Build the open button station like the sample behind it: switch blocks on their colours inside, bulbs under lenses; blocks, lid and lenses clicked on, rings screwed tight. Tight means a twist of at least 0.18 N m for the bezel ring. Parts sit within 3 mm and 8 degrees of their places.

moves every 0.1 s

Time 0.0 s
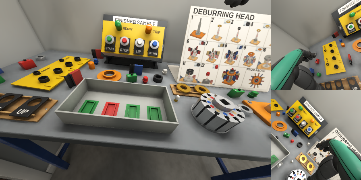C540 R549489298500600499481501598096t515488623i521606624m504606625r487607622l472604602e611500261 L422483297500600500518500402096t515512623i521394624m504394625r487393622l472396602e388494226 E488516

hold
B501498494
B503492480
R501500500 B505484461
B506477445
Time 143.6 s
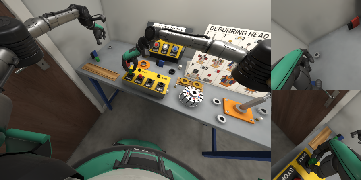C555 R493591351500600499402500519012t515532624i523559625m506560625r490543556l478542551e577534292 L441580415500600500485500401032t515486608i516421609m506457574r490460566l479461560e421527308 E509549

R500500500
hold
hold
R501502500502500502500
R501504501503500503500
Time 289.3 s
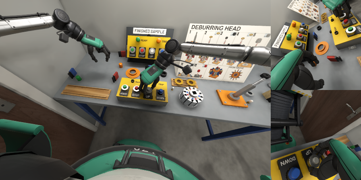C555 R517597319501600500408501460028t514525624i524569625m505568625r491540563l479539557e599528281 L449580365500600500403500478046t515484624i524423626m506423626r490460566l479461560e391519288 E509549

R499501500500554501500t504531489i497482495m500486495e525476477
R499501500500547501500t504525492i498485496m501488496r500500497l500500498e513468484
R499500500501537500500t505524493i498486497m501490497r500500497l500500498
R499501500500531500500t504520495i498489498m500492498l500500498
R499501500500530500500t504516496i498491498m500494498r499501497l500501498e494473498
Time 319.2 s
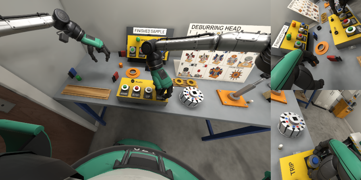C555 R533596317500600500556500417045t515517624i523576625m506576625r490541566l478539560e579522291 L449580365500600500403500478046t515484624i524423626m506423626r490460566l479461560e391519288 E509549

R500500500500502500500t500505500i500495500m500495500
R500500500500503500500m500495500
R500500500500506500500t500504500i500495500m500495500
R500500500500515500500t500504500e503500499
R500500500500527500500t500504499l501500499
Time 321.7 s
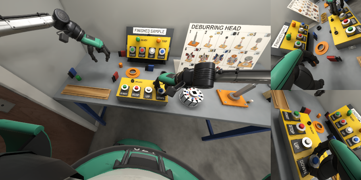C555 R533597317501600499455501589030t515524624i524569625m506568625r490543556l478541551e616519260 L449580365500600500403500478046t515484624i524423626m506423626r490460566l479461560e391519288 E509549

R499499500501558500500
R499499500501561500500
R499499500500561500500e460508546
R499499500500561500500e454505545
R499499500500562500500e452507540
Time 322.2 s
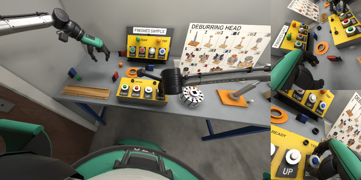C555 R533596317499600500554500584030t515523624i524569625m506568625r490543556l478541551e603526278 L449580365500600500403500478046t515484624i524423626m506423626r490460566l479461560e391519288 E509549

R498499500500562499500e451498535
R498499500499561499500t504516496i499493498m500494498e452483528
R499500500499561499500e454469521
R499499500499549500500e464474513
R499499500499527500500
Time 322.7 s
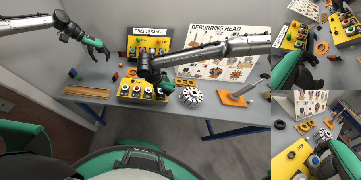C555 R533597317500600501600500506030t514524624i524569625m506569625r490543556l478541551e581519290 L449580365500600500403500478046t515484624i524423626m506423626r490460566l479461560e391519288 E509549

R499499500499509500500t505517496i498491498m500492498
Rt505519495i498489498m499491497
Rt505520495m499490497
Rt504515496i499492498m500493497
R500499500499498500500t501505499i500497499m501498499e497495500
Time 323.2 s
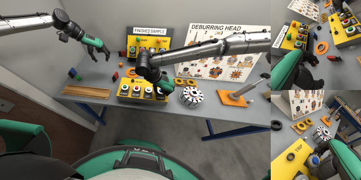C555 R533597317501600501600499503030t515524624i524570625m506569625r490543556l478541551e580518291 L449580365500600500403500478046t515484624i524423626m506423626r490460566l479461560e391519288 E509549

R500499500499497500500t499499500i500501500m501501500e497488499
R499499500499493500500t499499500i500502500m501502500e498485498
R499499500499487500500t500499500i500502500m500502500
R500499500500471500500t500498500i500502500m500503500e507487494
R501500499500455500500t500495500i500505500m500505500r500499501l500499501
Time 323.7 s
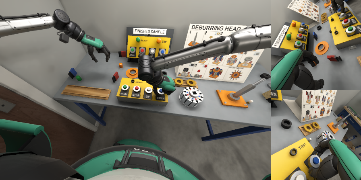C555 R533597317500600501595499532036t515521624i524572625m506572625r490543556l478541551e580513289 L449580365500600500403500478046t515484624i524423626m506423626r490460566l479461560e391519288 E509549

R501499500500445500500m500506500r500499502l501498503
R500499500500444499500m500504500r500499505l500498505
R500499500500444499500r500499504
R500500499500444500500r500499507e541491469
R501500499500444500500l500501503e547500463
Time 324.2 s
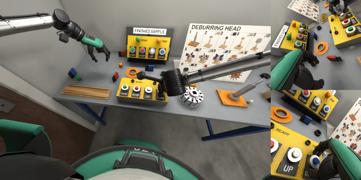C555 R532597317501600500527500596044t515517624i524576625m506577625r490541563l478539556e596507279 L449580365500600500403500478046t515484624i524423626m506423626r490460566l479461560e391519288 E509549

R500500500500444500500r500499505e552521459
R501499501500444500500r500500502l501500503e547525458
R502501500500445500500r500500501
R502500501500454501500
R500501501500464501500
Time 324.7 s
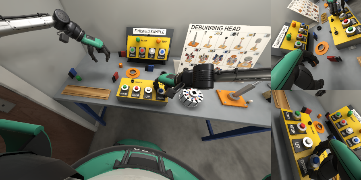C555 R532597317501600500442501582045t515517624i524577625m506577625r490540566l479539559e614512262 L449580365500600500403500478046t515484624i524423626m506423626r490460566l479461560e391519288 E509549

R500500501499469501500l500500501e493478499
R500500501500471500500
R501499502500473500500m500499500e498498502
R500500500500474500500e509522499
R500500499500474500500e514537498
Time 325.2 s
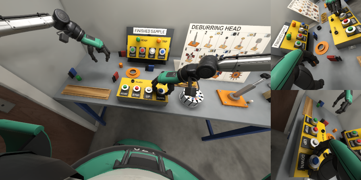C555 R533597317501600500411501546044t515517624i524577625m506577625r490540566l478539560e613509262 L449580365500600500403500478046t515484624i524423626m506423626r490460566l479461560e391519288 E509549

R500500499500474500500
R501499500500482501500e504524501
R500500500500491501500
hold
hold
hold
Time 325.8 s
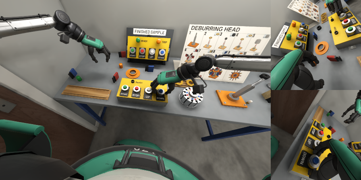C555 R533598317500600500404500527044t515517624i524577625m506577625r490540566l478539560e615519262 L449581365500600500403500478046t515484624i524423626m506423626r490460566l479461560e391519288 E509549

R500500500500502500500t500504500i500496500m500496500
R500500500500503500500t500505500i500495500m500495500
R500499499500504500500i500495500m500495500
R500499499500506500500t500504500i500495500m500495500
R500499500500515500500t500504500e504497494
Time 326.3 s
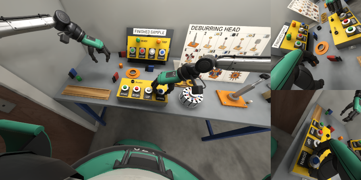C555 R533598317500600500405500532035t515521624i524571625m506571625r490540566l478539560e616518262 L449581365500600500403500478046t515484624i524423626m506423626r490460566l479461560e391519288 E509549

R500500500500524499500t500501500i500499500m500499500e505502492 Le499503499
R500500499500531499500t501509498i499496499m500497498r500500498l500500498e508513490
R501499500500534500500t502517496i499493498m500493497r500500497l501500497e506517492
R501500500500536501500t503520495i499491498m500491497
R500499501501540500500t503520495i499489497m500489497r500500497l501501497
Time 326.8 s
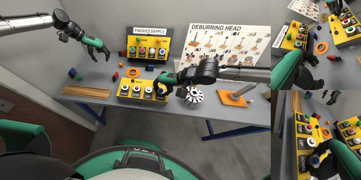C555 R533597316500600499432501574030t514525624i524570625m506570624r490540563l479539557e618523258 L449580365500600500403500478046t515484624i524423626m506423626r490460566l479461560e391519288 E509549

R500499501501546500500i498488497r500500497
R500499501501551500500l500500498
R500499501500556501500r500500497l500500498e475509536
R500498501500560501500
R500498500500562500500t502519495i498490498m499491497r500501497l500501498e457509547
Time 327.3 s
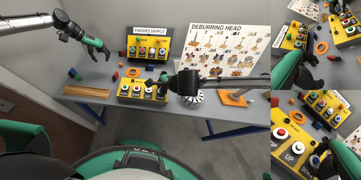C555 R533597316500600499514501599030t515524624i524569625m506569625r490540560l479540554e610528271 L449580365500600500403500478046t515484624i524423626m506423626r490460566l479461560e391519288 E509549

R500498500500563500500e453511543
R499499500500563499500t502517496i498491498m500492498r500501498l500501498e448497540
R499499499499563499500t502515496i499492498m500493498r500501498l500501498e447477534
R500499499499562499500t502513497i499493498m500494498e449462526
R500499499499557500500t502507499i499496499m500496499e457460516
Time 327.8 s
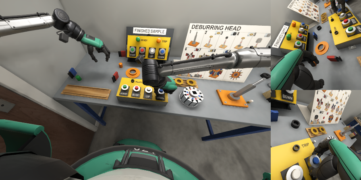C555 R533597317500600500594500535030t515524624i524569625m506569625r490542556l478542551e586523288 L449580365500600500403500478046t515484624i524423626m506423626r490460566l479461560e391519288 E509549

R500499499499537500500r499501499
Rt501510498i499494499m500495499e488490503
Rt501512497i499492498m500494498r499501499
R500499499500500500500r500501500
Rt500511497i499493498
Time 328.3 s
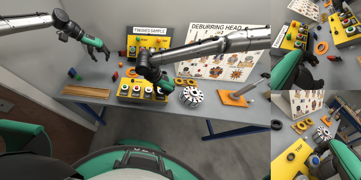C555 R533596316500600500600500503030t515524624i524569625m506569625r490543556l478542551e579516290 L449579365500600500403500478046t515484624i524423626m506423626r490460566l479461560e391519287 E509549

Rt500511498
R500499499500499500500t500505499i499497499m500497499
R500499499500498500500t500499500i500500501m500500501
R500499500500495500500i500501500m500501500
R500499500500491500500t500498500i500502500m500502500
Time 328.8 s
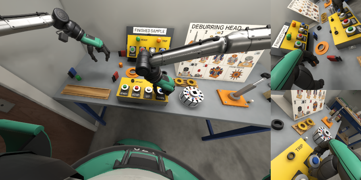C555 R533596316501600500600499508033t516522624i524571626m506570626r490543556l478542551e579516290 L449580365500600500403500478046t515484624i524423626m506423626r490460566l479461560e391519287 E509549

R500499500501477500500t500498500i500502499m500502499
R500499500501458500500t500497500i500503500m500504500e517486490
R500499500500445500500t500496500i500505500m500506500r500499502l500500502
R501499500500440500500m500505500r500498506l500499504e532480478
R501500500500440500500r500499504
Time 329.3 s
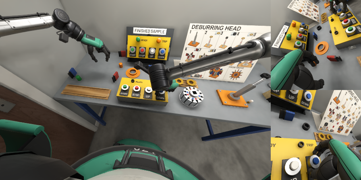C555 R533597317500600500564500577043t515518624i524576625m506577625r490541559l478541554e588510285 L449580365500600500403500478046t515484624i524423626m506423626r490460566l479461560e391519288 E509549

R501500500500439499500r500497504l501498505e540487468
R500500500500440500500r500498504l501498504e547500462
R500499500500440500500e553516456
R501500499500442500500l501499502
R502501500500445500500r500501502l500500502
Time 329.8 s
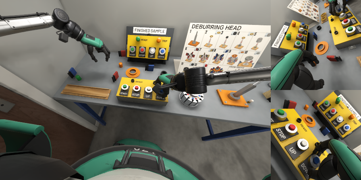C555 R532596316502600499468501595044t516517624i524577625m506577625r490539564l479539559e610511266 L449580365500600500403500478046t515484624i524423626m506423626r490460566l479461560e391519288 E509549

R501500501500451501500t499499500
R500500501500462501500e497480493
R500500501500470501500
R501500502500475501500e491483503
R501500502500476501500m501499500e501504501
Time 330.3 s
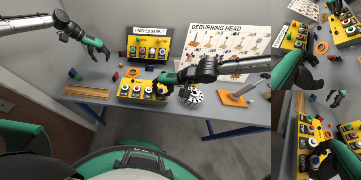C555 R533597317501600500420501560045t515517624i524577625m505578625r490540566l478539560e610503262 L449580365500600500403500478046t515484624i524423626m506423626r490460566l479461560e391519288 E509549

R500500501500473500500e514530498
R500500500500468500500e517547499
R501499500500465500500e511550502
R501500499500466500500
R500499500500478501500
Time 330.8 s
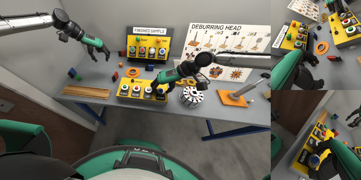C555 R533597317501600500401501512044t515517624i524577625m506575625r490540566l478539560e615521263 L449580365500600500403500478046t515484624i524423626m506423626r490460566l479461560e391519287 E509549

hold
hold
Rm500504501
R499500499i500499500m500502501
Rt500505500i500495500m500496500
R498500499501501499500
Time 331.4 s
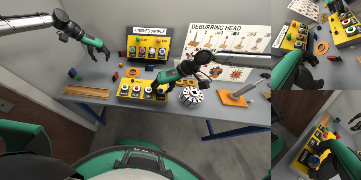C555 R533597317500600500400500508042t515517624i524575625m506574625r490540566l478539560e615522264 L449580365500600500403500478046t515484624i524423626m506423626r490460566l479461560e391519288 E509549

R499501500501503499500i500495500m500495500
R500500500500504500500t500504500i500495500m500496500
R500500500500511500500t501500500i499500500m500501500
R500500500500521500500t501511498i499495499m500496498r500500499l501500499
R501500500500530500500t503525493i498489497m500489496r500500497l501500497
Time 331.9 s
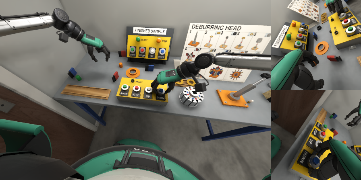C555 R532597317500600500403500524034t515521624i523570625m506571625r490540565l478539560e615520262 L449580365500600500403500478046t515484624i524423626m506423626r490460566l479461560e391519288 E509549

R501499499500533500500t503530490i499486496m500485494
R500499499500534500500t505530490m499482493r500500497
R500500500500536500500t507533488i498486495m498478491r500500497l501500497
R501499501500541500500t510533488i498487496m496476491e509534493 Le500499500
R502499503500545500500t509533488i498487496m496478492r500500497
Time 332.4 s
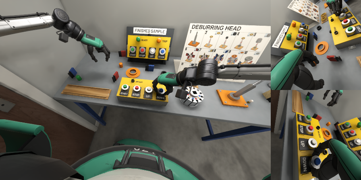C555 R532597316500600500432500573031t504523623i523565624m510575626r490540561l479539555e618519259 L449580365500600500403500478046t515484624i524423626m506423626r490460566l479461560e391519288 E509549

R505499504500551500500t513533489i499489497r500501497l500500498
R506498505500556499500t514529490i499491497m495477492l500500498
R508499507501560498500t509525491i499494498m493478492r500501498l500500498
R512499508500562498500t505513496i500502500m492481494r500501498l500501498e464508543
R516499507500563497500t499488504i501511504m492489498r499500500l500501500e459508543
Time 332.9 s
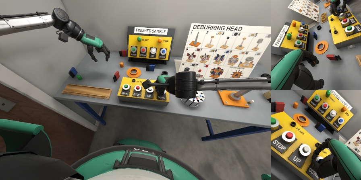C555 R529597316497600500512500599006t517545617i522557622m515575627r491541557l479539553e611529272 L450580365501600500403501478046t515484624i524423626m506423626r490460566l479461560e393519288 E509549

R520500504499564497500t497479508m492490498r500499506l500499505e458510538
R524500500498564496500t498483506m491491497l500499505e457500533
R508500496500491500500t500494502m491492496e506498495 L508496497 B500500500
Rm491493495r500500502l500500502
Rt505501500m493494496r500500502
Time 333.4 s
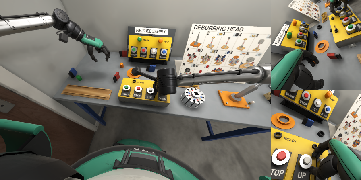C555 R526597317493600501540502592027t514526625i523567625m509570626r491540563l478539557e603531278 L449580365500600500403500478046t515484624i524423626m506423626r490460566l479461560e392519287 E509549

Rm494492495l501500502
Rt500501500m493489495r500500502 L498500500
R510501497m493488495
R511500496m495487495l500500501
R510500495499503498500
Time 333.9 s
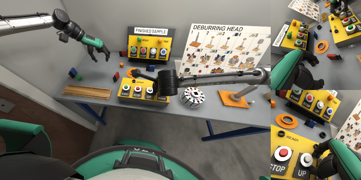C555 R525597317493600502539501592027t515527625i523567625m506570626r491540566l479539559e602531278 L449580365500600500403500478046t515484624i524423626m506423626r490460566l479461560e392519287 E509549

R509501495m496487494
R507501496
Rm497487494
R507501496m498486494
R507501496t501500499
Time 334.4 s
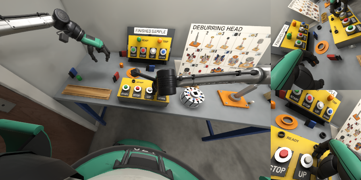C555 R525597318493600502540501592027t514526625i523567625m505568625r491540566l479539560e601531279 L449580365500600500403500478046t515484624i524423626m506423626r490460566l479461560e392519287 E509549

R506501496
Rm500499500
R502499497t500494500i500505500m500506501
R502495497t500490500i500510500m500514502
R502490497499500497500m500517502
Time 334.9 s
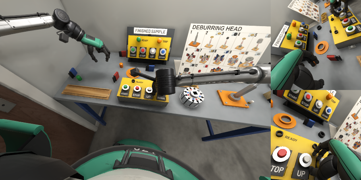C555 R525596318494600502541501591031t515522624i523572625m504566623r491540566l479539560e600531280 L449580365500600500403500478046t515484624i524423626m506423626r490460566l479461560e391519288 E509549

R501485498498500494500m500515502
R501485499498490493500m502506501
R504488500499472496500m503501501e521486482
R508493498499454499500e540489462
R512495496499444500500m501498500e546492450
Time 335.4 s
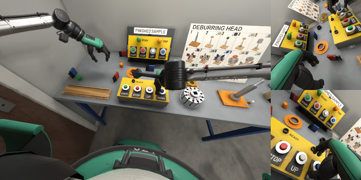C555 R527590317502600499510501600046t515516624i523577625m506578625r491540566l479539560e607526274 L449580365500600500403500478046t515484624i524423626m506423626r490460566l479461560e391519287 E509549

R513497496499443500500m500499500e540492450
R511499497500448501500e528491459
R508500498500454501500
R508501498499457501500
R508500499499458501500
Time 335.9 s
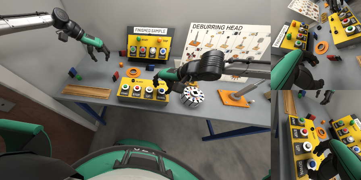C555 R532590316503600499431503572045t515516624i523577625m506577625r491540566l479539560e619522257 L449579365500600500403500478046t515484624i524423626m506423626r490460566l479461560e391519287 E509549

R508501499499461501500
R505500499500474501500
hold
hold
R500500500500500500500
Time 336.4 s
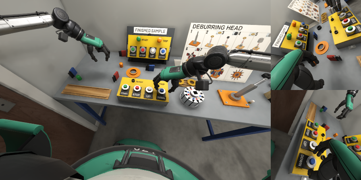C555 R534590315502600499409502542045t515516624i523577625m506577625r491540566l479539560e620524256 L449579365500600500403500478046t515484624i524423626m506423626r490460566l479461560e391519288 E509549

hold
hold
R500505500
R499510500500499501500
R499513500
R500512500
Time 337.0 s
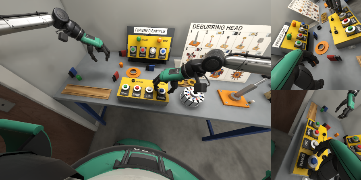C555 R534593315501600499409501541045t515516624i523577625m506577625r491540566l479539560e619525256 L449579365500600500403500478046t515484624i524423626m506423626r490460566l479461560e391519288 E509549

R500511500
R500508500e499498502
R500505500e498499502
R500501500e500497500
hold
